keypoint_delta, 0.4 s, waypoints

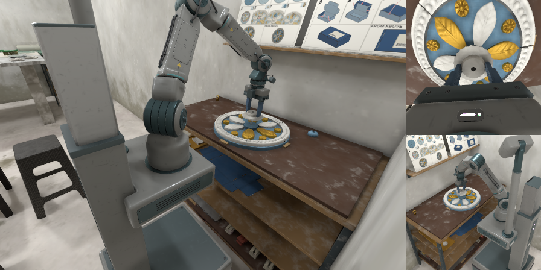R 249 344 854, 0 100 0, 55 0 -83, 57. Base. Camera 458, 1 49 87, 100 -2 0

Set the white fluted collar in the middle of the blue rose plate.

R500504500506500493495500509 B500500500
